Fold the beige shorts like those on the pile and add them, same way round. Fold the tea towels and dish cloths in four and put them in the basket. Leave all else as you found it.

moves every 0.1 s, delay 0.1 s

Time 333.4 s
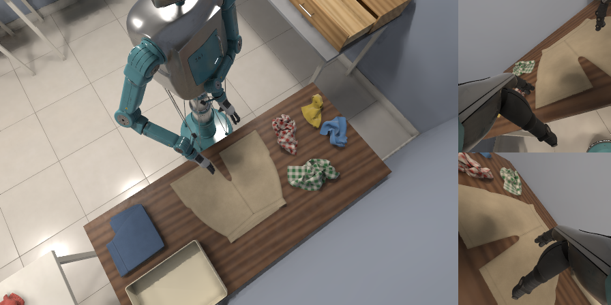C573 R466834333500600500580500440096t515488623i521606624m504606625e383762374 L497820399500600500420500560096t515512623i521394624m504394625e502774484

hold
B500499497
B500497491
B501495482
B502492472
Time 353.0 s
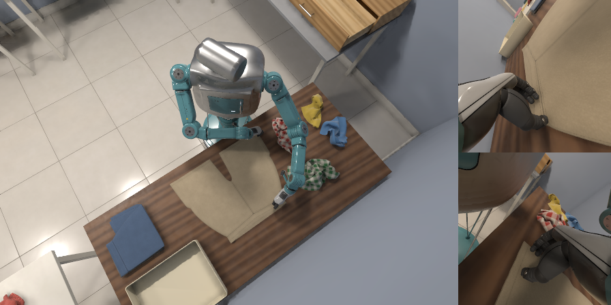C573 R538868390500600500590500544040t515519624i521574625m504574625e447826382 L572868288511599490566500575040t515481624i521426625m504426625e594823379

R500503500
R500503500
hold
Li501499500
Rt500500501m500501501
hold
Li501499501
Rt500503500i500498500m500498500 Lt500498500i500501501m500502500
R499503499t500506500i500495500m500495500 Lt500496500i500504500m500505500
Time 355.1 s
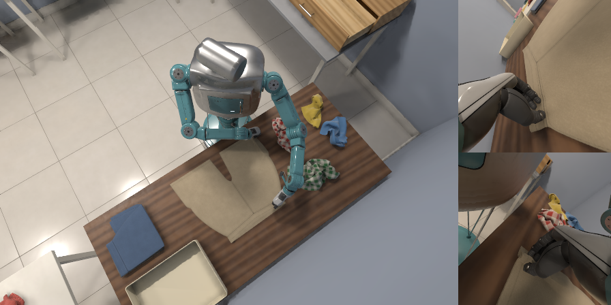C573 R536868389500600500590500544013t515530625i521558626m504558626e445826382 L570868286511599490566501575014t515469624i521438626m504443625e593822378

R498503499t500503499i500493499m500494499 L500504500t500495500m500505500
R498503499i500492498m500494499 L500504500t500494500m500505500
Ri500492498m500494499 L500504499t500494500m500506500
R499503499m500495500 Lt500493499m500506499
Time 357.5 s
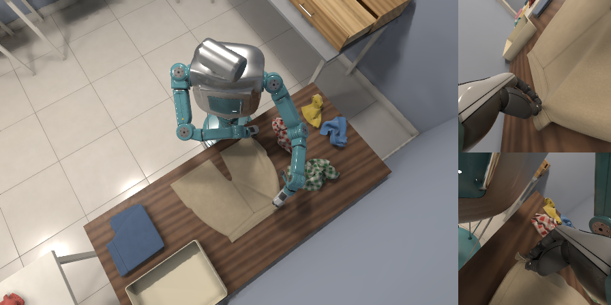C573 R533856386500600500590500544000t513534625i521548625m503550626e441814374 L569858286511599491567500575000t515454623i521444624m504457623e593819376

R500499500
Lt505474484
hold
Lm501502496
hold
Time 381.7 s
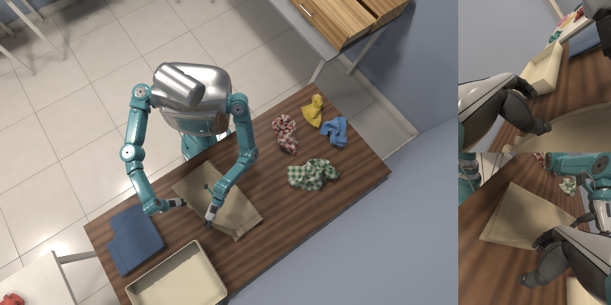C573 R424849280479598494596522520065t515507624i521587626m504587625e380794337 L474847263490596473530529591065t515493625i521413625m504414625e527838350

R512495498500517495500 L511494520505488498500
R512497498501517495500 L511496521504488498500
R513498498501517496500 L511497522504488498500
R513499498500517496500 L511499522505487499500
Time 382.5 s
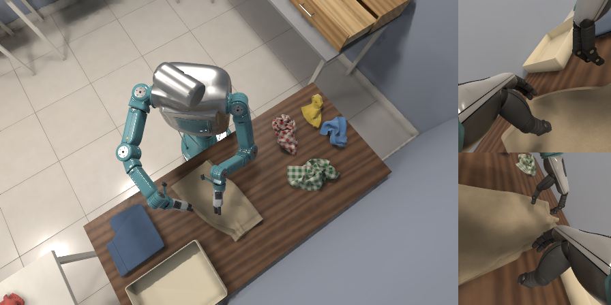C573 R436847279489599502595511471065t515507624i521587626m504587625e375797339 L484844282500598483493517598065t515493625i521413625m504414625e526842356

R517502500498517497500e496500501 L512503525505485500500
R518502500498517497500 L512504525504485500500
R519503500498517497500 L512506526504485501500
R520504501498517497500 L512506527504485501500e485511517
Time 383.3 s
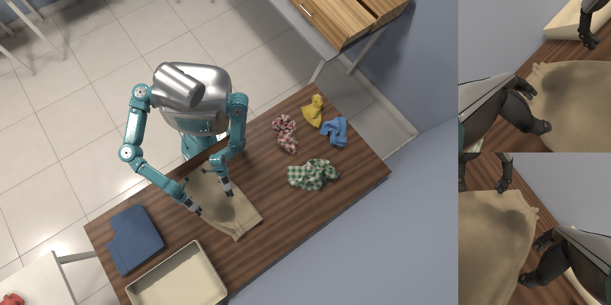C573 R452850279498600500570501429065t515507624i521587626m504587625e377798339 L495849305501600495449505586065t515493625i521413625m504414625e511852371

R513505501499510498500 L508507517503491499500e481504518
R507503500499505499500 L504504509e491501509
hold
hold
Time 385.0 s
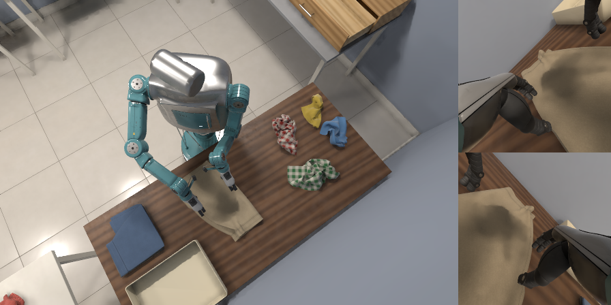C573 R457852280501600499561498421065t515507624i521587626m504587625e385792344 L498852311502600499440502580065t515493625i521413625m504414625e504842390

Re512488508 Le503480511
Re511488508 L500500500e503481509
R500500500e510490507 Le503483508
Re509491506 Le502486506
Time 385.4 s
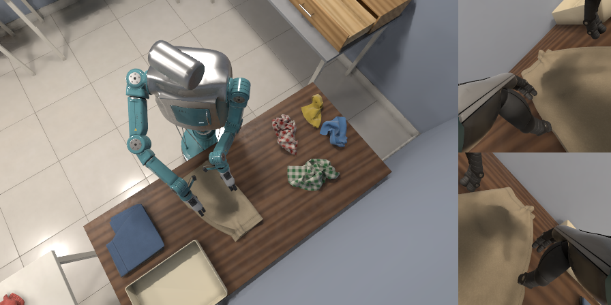C573 R457852280501600498561498421065t515507624i521587626m504587625e390787347 L498852311502600499440502580065t515493625i521413625m504414625e506834394

R500499500e507493505 L500499500e501489504
Re505495503 Le501492503
L500499500
hold
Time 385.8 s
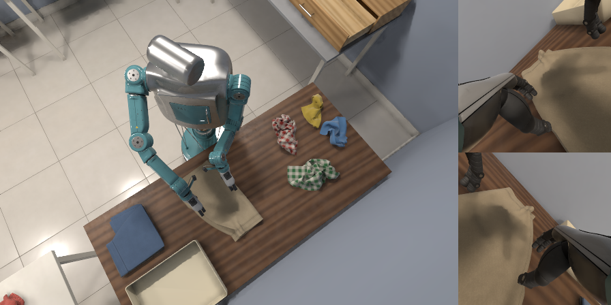C573 R457852280501600498561498421065t515507624i521587626m504587625e393784349 L498852311502600499440502580065t515493625i521413625m504414625e506829396

hold
hold
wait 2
R500505500 L500506500e504499500
R500512500500501500500 L500512500500499500500e509499500
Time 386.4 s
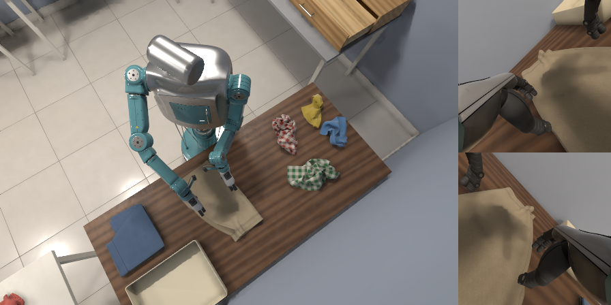C573 R457852280501600498561498421065t515507624i521587626m504587625e393784349 L498852311502600499440502580065t515493625i521413625m504414625e506829396

R502518500 L500518499e513500499
R502522500 L500521498e516500498
R502523500 L500523498e518500497
R502522500500500500500 L500522499e517499497
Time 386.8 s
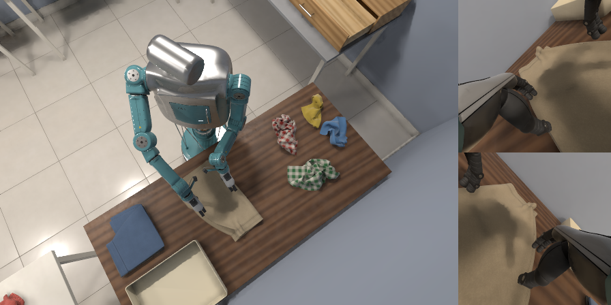C573 R458859280501600499560498420065t515507624i521587626m504587625e398787351 L498859311502600499440502580065t515493625i521413625m504414625e511829396

R502518500 L500518499e513499497
R501513500 L501513500e509499497
R500507500 L500507500e505499499
Le502499499
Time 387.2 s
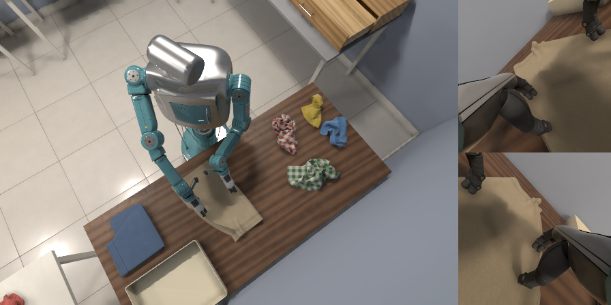C573 R458866280501600499560498420065t515507624i521587626m504587625e406790354 L498866310502600499440502580065t515493625i521413625m504414625e517828395

hold
hold
R500501500 L500501500
R500503500 L500503500
R500504500 L500505500
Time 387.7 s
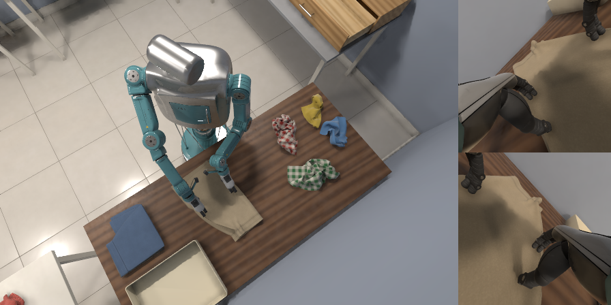C573 R458867280501600499560498420065t515507624i521587626m504587625e407790354 L498867310502600499440502580065t515493625i521413625m504414625e518828395

R500504500 L500506500
R500505500 L500506500
Ri500500499
Lm500499500
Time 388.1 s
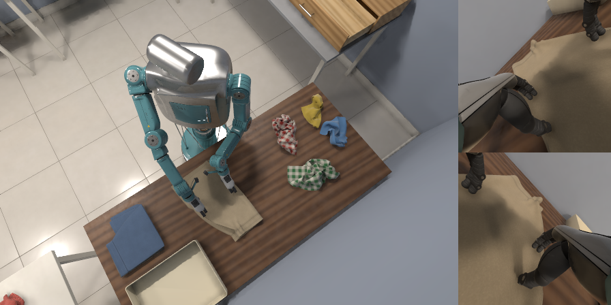C573 R458868280501600498560498420065t515507624i521587626m504587625e410790355 L498868310501600499440502580065t515493624i521413625m504414625e518828395

L500505501500500500500
hold
Lt501500500
Li501500500
Rt500506500i500494500m500495500 Lt501495500i500505500m500505500
hold
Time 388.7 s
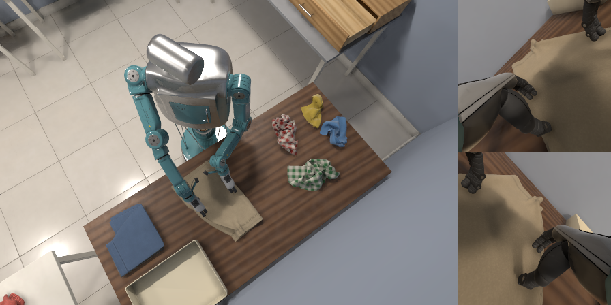C573 R458868280501600499560498420065t515506624i521587625m504586625e411790355 L498868310501600499439502580065t515493624i521413625m504413625e518828395

Ri500494500m500495500 Li500505500
Rt500506500i500494500m500495500 Lt500494500i500505500m500505500
Rm500495500 Li500505500
Rt501506500i500495500m500495500 Li500505500m500505500
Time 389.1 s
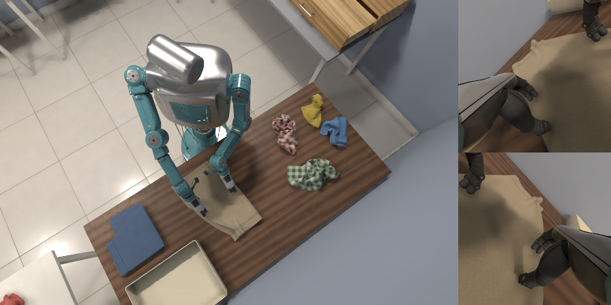C573 R458868280501600499560498420058t514508624i521580625m504581625e411790355 L497868310501600498440502580059t515492624i521418625m504418625e518828395

Rt501506500i500495500m500495500 Lt500494500i500505500m500504500
Rm500495500 Li500505500m500505500
Rt501506500i500495500m500495500 L501505500i500505500
Rt501506500m500495500 Lt500494500i500505500m500504500
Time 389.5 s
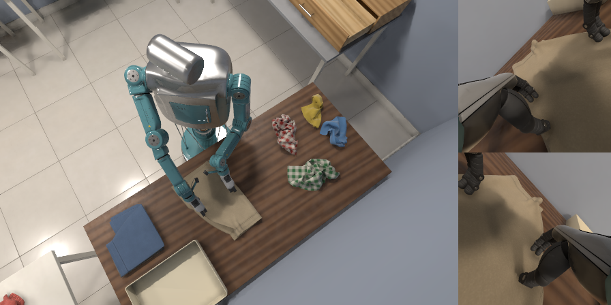C573 R458868280501600499560498420052t515509624i521576625m504576625e411790355 L497868310501600498440502580053t515490624i521422625m504422625e518828395

Rt501507500i500496500m500495500 Li500505500m500504500
Ri500496500m500495500 Li500505500m500504500
Ri500496500m500495500 Lt501494500i500505500m500504500
Rt500506500i500496500m500495500 Li500505500m500504500
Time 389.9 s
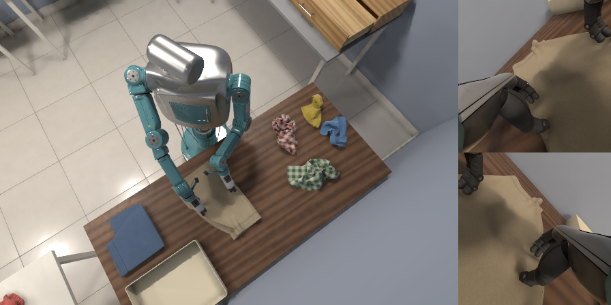C573 R458868280501600498560498420045t515512624i521573625m504571625e411790355 L498868310501600498440502580048t514488624i521425626m504426625e518828395

Ri500496500m500495500 Lt501494500i500506500m500504500
Rt500506500i500496500m500495500 Li500506499m500504500
Rt500506500i500496500m500494500 Lt501494500i500506499m500504500
Rt500506500i500496500 Li500506499m500504500
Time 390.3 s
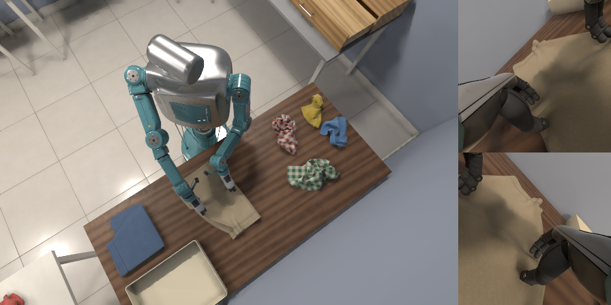C573 R458868280501600498560498420040t515514624i521569625m504568626e410790355 L498868310501600498440502580042t515486624i521429626m504429625e518828395

Rt500506500i500496500m500494499 Lt500494500i500504500m500504500
Rt500507500i500496500m500494499 Lt500494500i500504500m500504500
Ri500496500m500494500 Lt500494500i500504500m500504500
Rt500507500i500495500m500495500 Lt501493500i500505500m500504500
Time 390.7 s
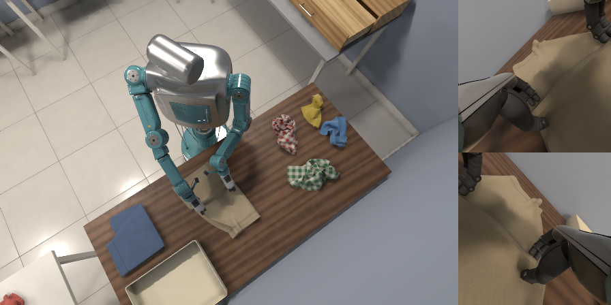C573 R458868280501600499560498420032t515516624i521565625m504561625e410790355 L498868310501600498440502580036t514484624i521433625m504434625e518828395

Rt501504500i500495500m500495500 Li500505500m500505500
Rt501502500i500495500m500494500 Lt501493500i500505500
Ri500494500m500494500 L500505501t501493500i500506500m500505500
R499504500i500494500m500494500 Lt500498500i500506500m500505500
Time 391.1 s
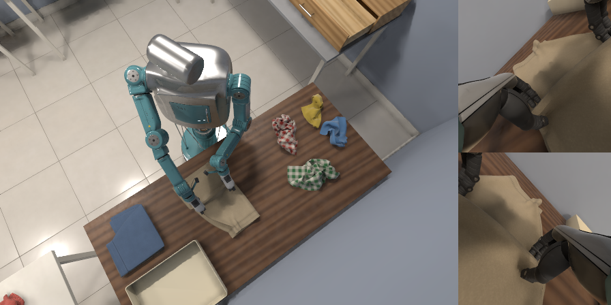C573 R458868280501600498560498420026t515517625i521560626m504556626e411790355 L498868310501600498440502580029t515482625i521437626m504438625e518828395

Ri500494500m500493500 Li500507500m500505500
Ri500493499m500493499 Li500508499m500505500
Ri500493499 Li500504499m500506500
Ri500494499m500499499 Lm500506500
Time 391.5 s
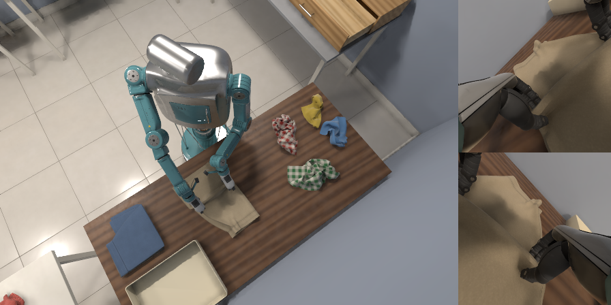C573 R459868279501600498560498420020t515517625i521554626m504551626e411790355 L498867310501600498439502580025t515482625i521441627m504442626e518828395

Ri500495499 Lm500506500
Rt501513498i500495498m501496498 Lt500495499i500503499m500502499
Rt502528494i499486494m501490496 Lt502481496i499511496m500505497
Rt504541486i498479488m502486493 Lt503467490i498520491m500509494
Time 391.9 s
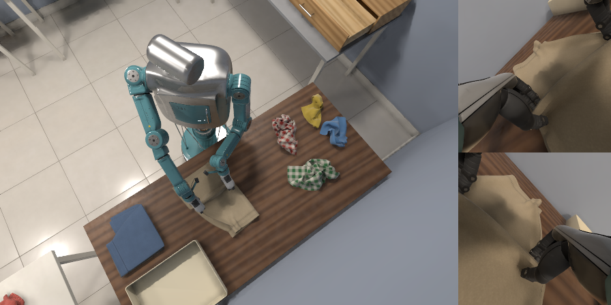C573 R458868279501600499560498420015t515519624i521548625m504548625e411790355 L498868310501600498440502580021t515481624i521444626m504446626e518828395

R499504501t504543484i496478487m501486492 L500505501t504459484i498525487m501512493
Rt504540484i494481489m502490494 Lt503466486i497521489m501511494
R499504500i496480488 Li495518490
Ri497479488 L501505500t503468486i497521489m499511495
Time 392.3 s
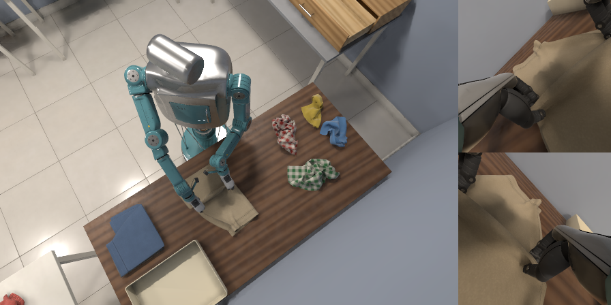C573 R458868280501600499560498420003t515526624i521544623m504544624e410790355 L497868310501600498440502580004t517469623i521450624m506451623e518828395

Rt505540483 Lt503468486i498522489
L502506501t503467485i498523488m499512495
R499504500t505541483i497479487 Lt503465485i497524488m501513495
Lt503464484m501513494
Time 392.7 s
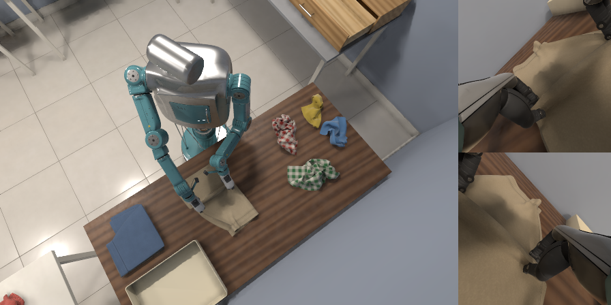C573 R458868280501600499560498420003t515527624i521544623m504545624e410790355 L497868310501600498440502580003t516470623i521451624m505452624e518828395

L501506501i497525487m501513494
Lt504461483m502513493
L501506502i496525486
hold
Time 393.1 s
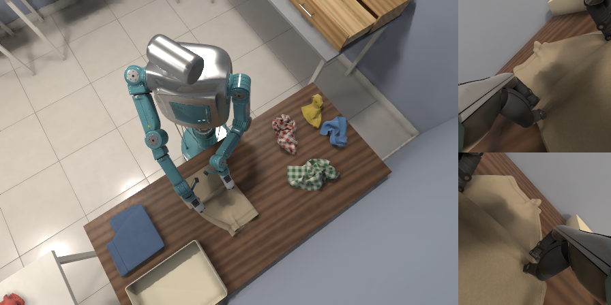C573 R458868280501600499560498420003t515527624i521544624m504545624e410790355 L497867310501600498440502580003t516471624i521453624m504454625e518828395

Lt504459482
L501506501
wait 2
L501506502
hold
Lt504459481
L501505501
hold
L501506501
R499503500
hold
R499504499
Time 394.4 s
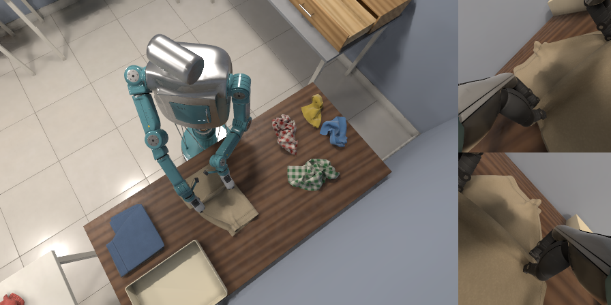C573 R458868280501600499560498420003t515527624i521544624m504545624e409790355 L497867310501600498440502580003t517471624i521453624m504454625e518828395

Rt505540482
hold
hold
R499497500 L501499502e506499497
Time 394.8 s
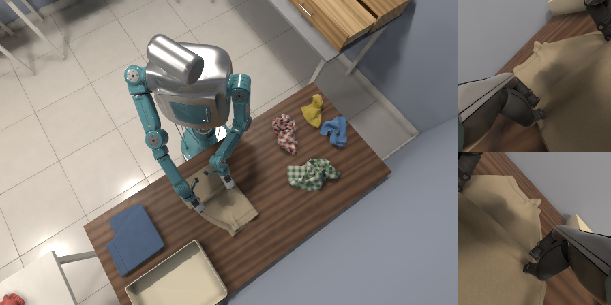C573 R458868280501600499560498420003t515527624i521544624m504545624e410790355 L497867310501600498440502580003t517471624i521453624m504454625e518828395

R499490500 L501492502e512498493
R499482499 L501484500e515496489
R498476500m502489493 L500477500e514495486
R498473500 L500474501e508496488
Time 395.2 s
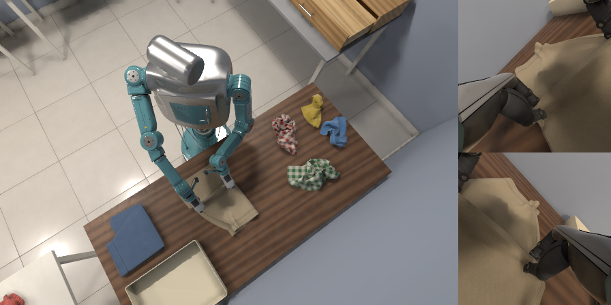C573 R458864280501600499560498420002t515528624i521544624m504545624e403789353 L498864310501600498440502580002t517471624i521453624m504454625e522827392

R498473500 L500474500e502498490
R499473500499501499500 L500474500500500499500e500498492
R499473500499502499500 L500474500499501499500e500498493
R498473500498503498500 L500474500498503499500e496499496
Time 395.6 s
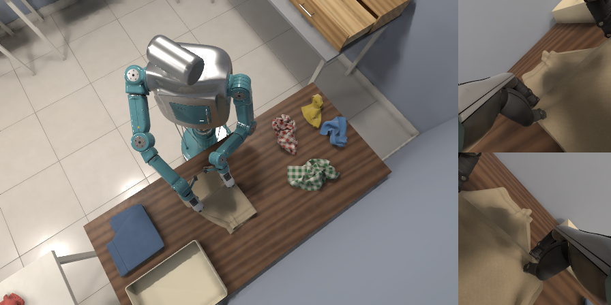C573 R458852280501600498560497420002t515528624i521545624m504545625e394784349 L497853310502600498440502580002t517471624i521453624m504454625e524826388

R498473499497503498500 L500474499497503498500
R498473499497503498500 L500474499497503498500
R498473499497503498500 L500474498498503498500
R499474500497503498500 L500474498498503498500
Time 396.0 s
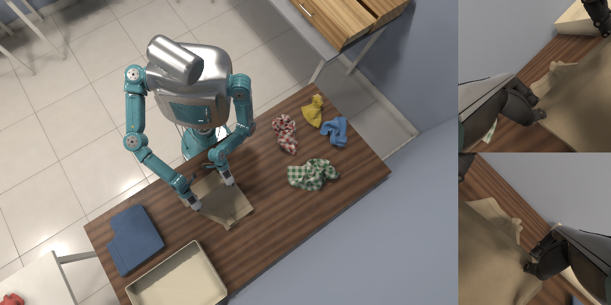C573 R458843280504600494557493418002t514528624i521545624m504545625e387780348 L497843310503600495443506582002t517471624i521453625m504454625e523826386

R499474500498503498500 L500474498497503498500
R498474500498503498500 L500474497497503498500
R498473499497503498500 L500473496497503498500t503459481
R498473499497503499500e491487498 L499473497498503498500
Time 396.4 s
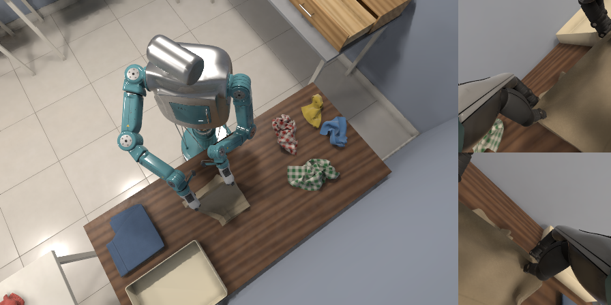C573 R457830279507599490552488415002t514528624i521545624m504546625e383777347 L498831309506599490447512584002t517471624i521453625m504454625e523824381

R499474500497502499500e493487497 L500474497498503498500
R499479500498502499500e494490498 L500479497498502498500
R499485500499502499500 L500485498498502498500
R500491499499501499500 L500491499
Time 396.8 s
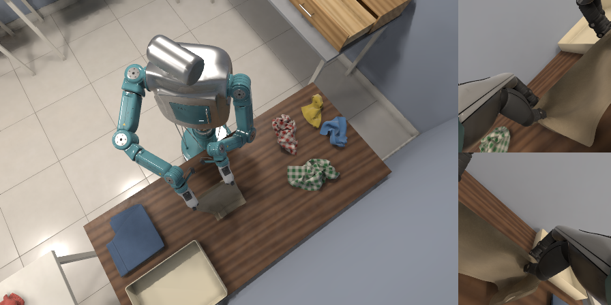C573 R457820279508599486549484414002t514528624i521545624m504546625e379772346 L498820307509599487451516586002t517471624i521453625m504454625e522822375

R500497500
hold
Lt503459481
hold
